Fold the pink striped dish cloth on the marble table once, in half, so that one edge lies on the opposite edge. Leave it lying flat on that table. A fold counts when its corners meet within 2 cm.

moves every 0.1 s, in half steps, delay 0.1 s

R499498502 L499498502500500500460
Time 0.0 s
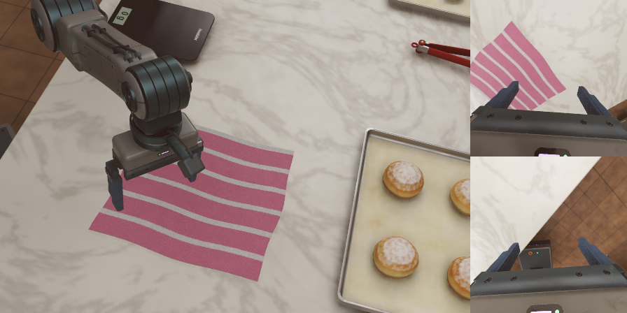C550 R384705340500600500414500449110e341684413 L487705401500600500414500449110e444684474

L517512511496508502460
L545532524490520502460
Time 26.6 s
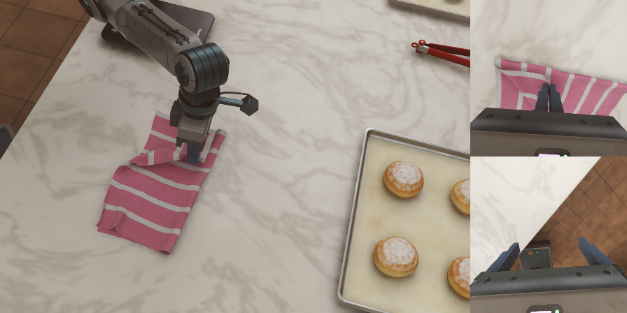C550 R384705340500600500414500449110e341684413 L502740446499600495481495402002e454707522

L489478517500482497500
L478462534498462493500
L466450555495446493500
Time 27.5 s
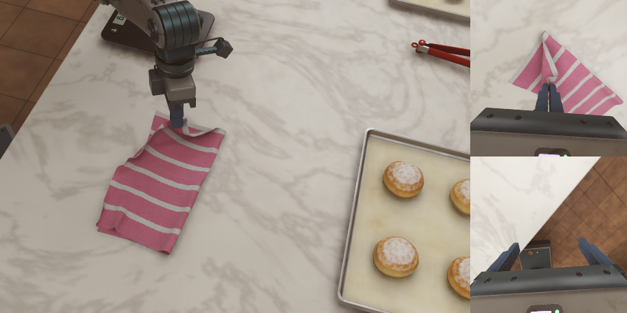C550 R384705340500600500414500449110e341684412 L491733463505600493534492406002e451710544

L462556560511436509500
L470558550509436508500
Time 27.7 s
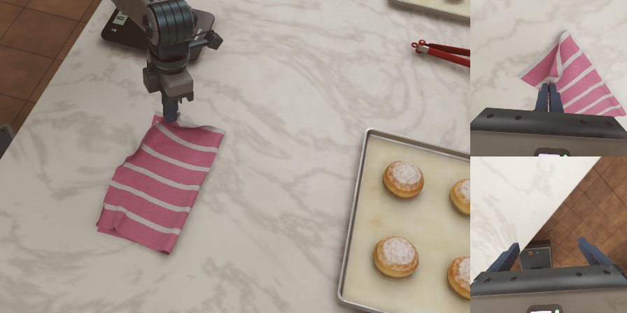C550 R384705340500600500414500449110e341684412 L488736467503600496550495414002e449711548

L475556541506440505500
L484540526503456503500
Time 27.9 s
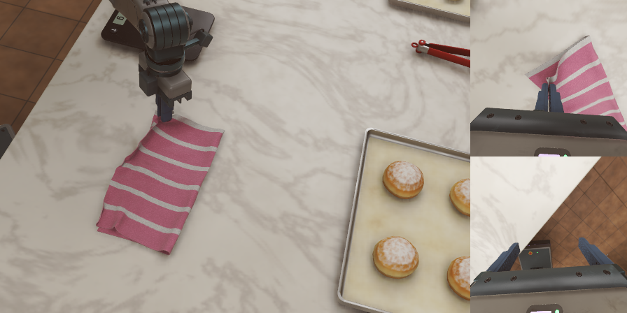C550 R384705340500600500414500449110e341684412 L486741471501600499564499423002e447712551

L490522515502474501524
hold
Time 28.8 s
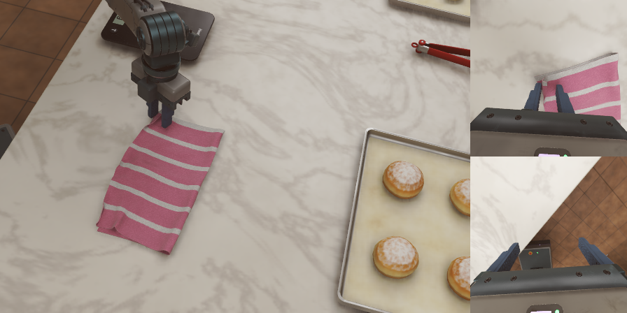C550 R384705340500600500414500449110e341684412 L485745474500600500575500434026e446712553

L470502525
L469502526
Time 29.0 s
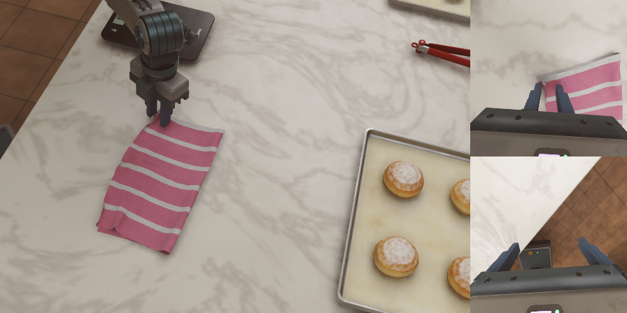C550 R384705340500600500414500449110e341684412 L483746475500600500575500434026e444712555

L474506523
L481512518
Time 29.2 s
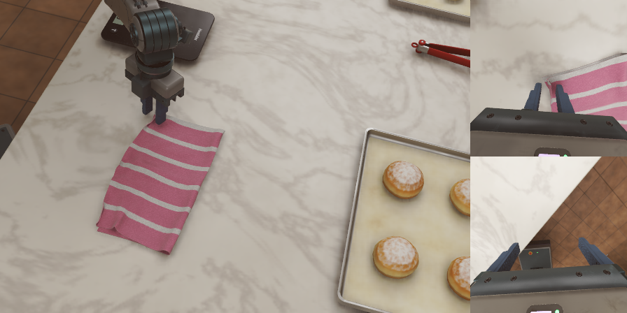C550 R384705340500600500414500449110e341684412 L480746477500600500575500434026e443713558

hold
L493506505
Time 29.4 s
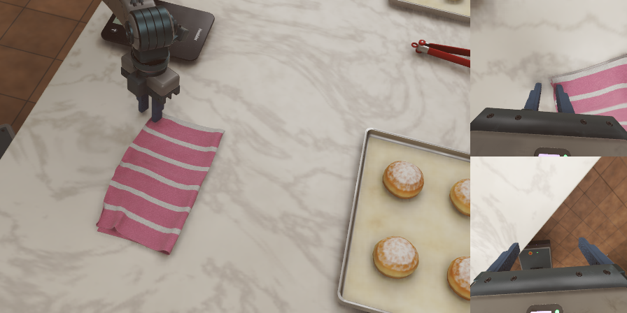C550 R384705340500600500414500449110e341684412 L479747478500600500575500434026e442713558

hold
hold
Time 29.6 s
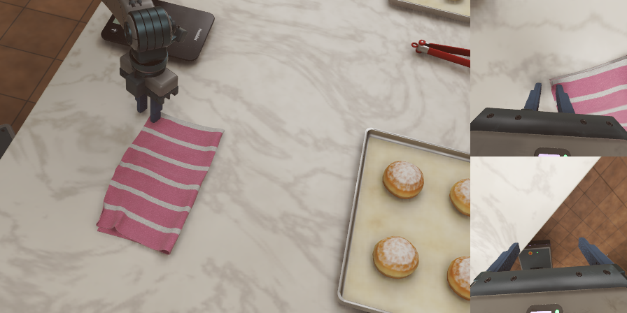C550 R384705340500600500414500449110e341684412 L479747479500600500575500434027e442713559

L496474502497500500500
L496444502496500502523
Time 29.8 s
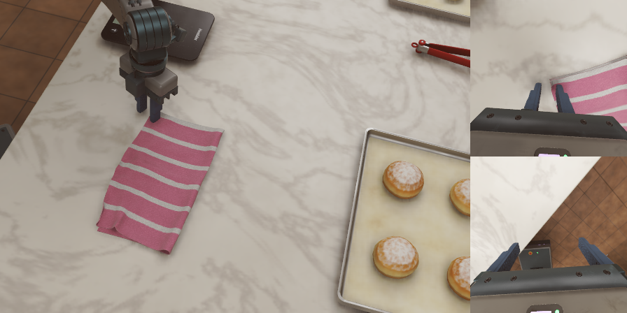C550 R384705340500600500414500449110e341684412 L479747479500600500575500434026e442713559

L495410503492500501500
L491388508489500501500
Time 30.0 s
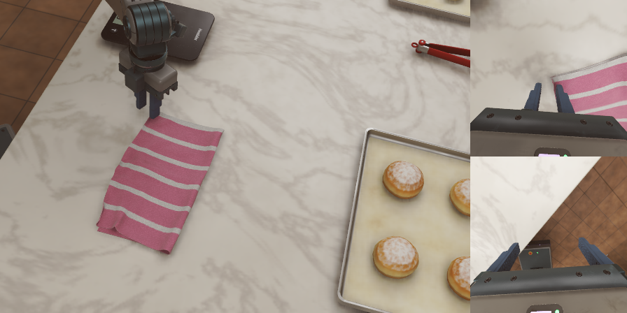C550 R384705340500600500414500449110e341684412 L478741479500600498575499434026e445711560

L482378516484500500500
L474376523483500502500
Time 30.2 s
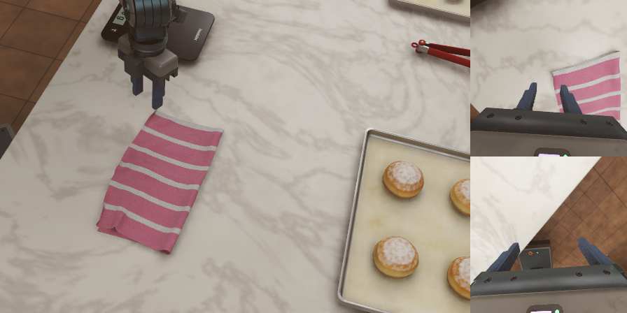C550 R384705340500600500414500449110e341684412 L478732479500600494575496434050e450708563

L466388529483500505500
L462406531487502507500
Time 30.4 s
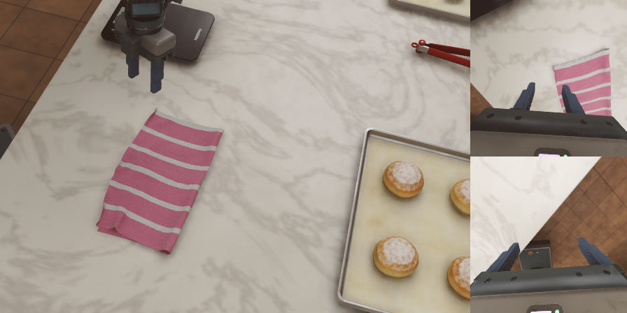C550 R384705340500600500414500449110e341684412 L475723481500599489575493435050e457703569

L469438526
hold
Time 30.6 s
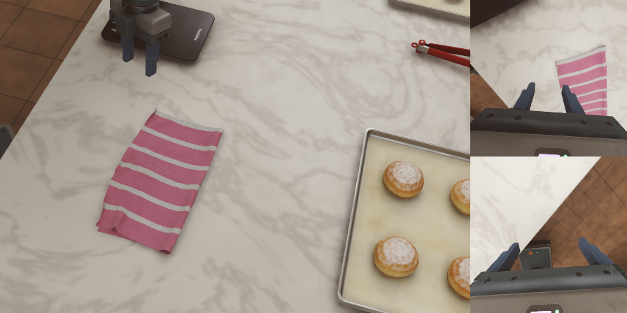C550 R384705340500600500414500449110e341684412 L473717484498599486575493434050e462697574

hold
L496494502500500503500
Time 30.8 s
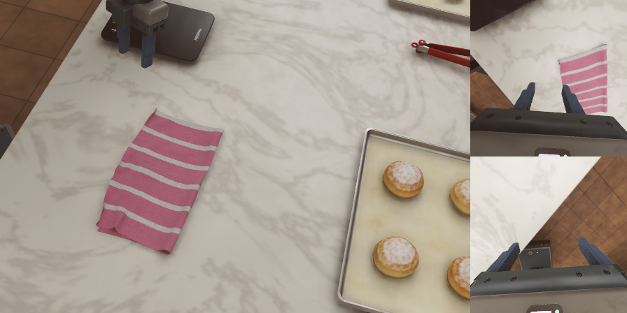C550 R384705340500600500414500449110e341684412 L472715484497599486575493434050e464696575

L497496500
hold
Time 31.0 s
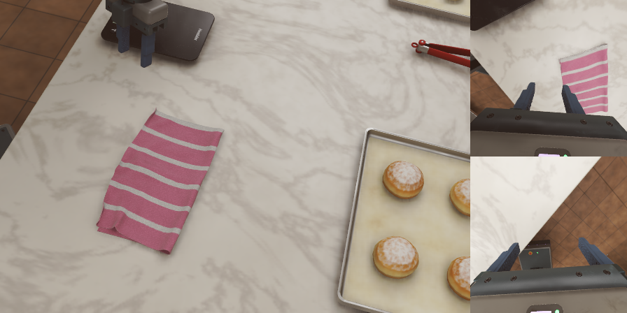C550 R384705340500600500414500449110e341684412 L472715484496599486575493434050e464695575

hold
hold
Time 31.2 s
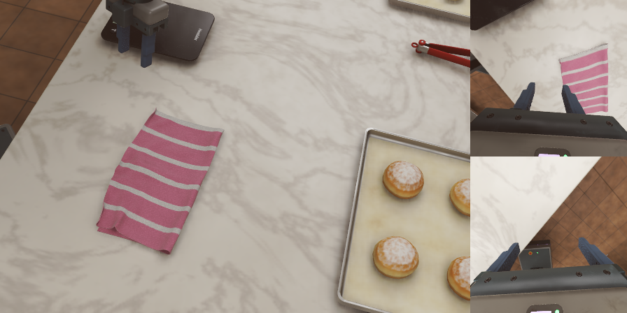C550 R384705340500600500414500449110e341684412 L472715484496599486575494434050e464695575

hold
hold
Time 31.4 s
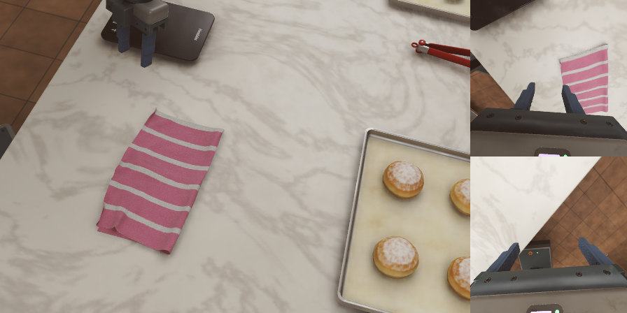C550 R384705340500600500414500449110e341684412 L472715484496599486575494434050e464695575

hold
hold
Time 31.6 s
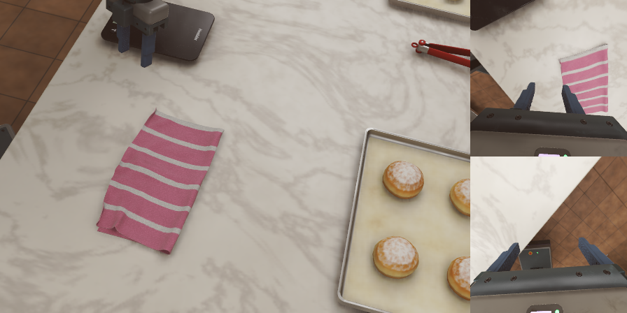C550 R384705340500600500414500449110e341684412 L472715484496599486575494434050e464695575

hold
hold
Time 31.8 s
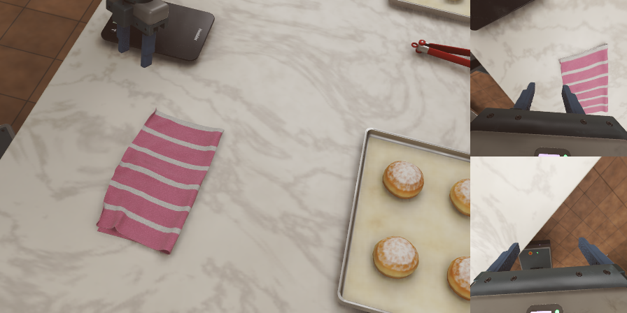C550 R384705340500600500414500449110e341684412 L472715484496599486575494434050e464695575

hold
hold
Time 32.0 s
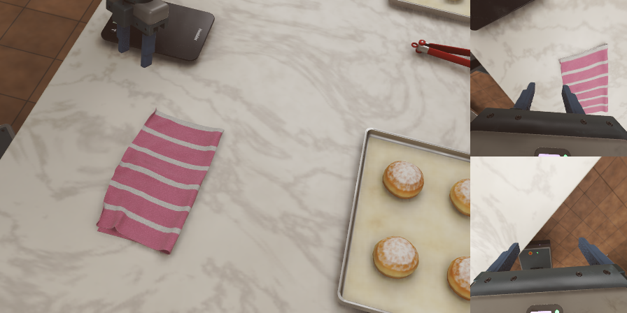C550 R384705340500600500414500449110e341684412 L472715484496599486575494434050e464695575

done
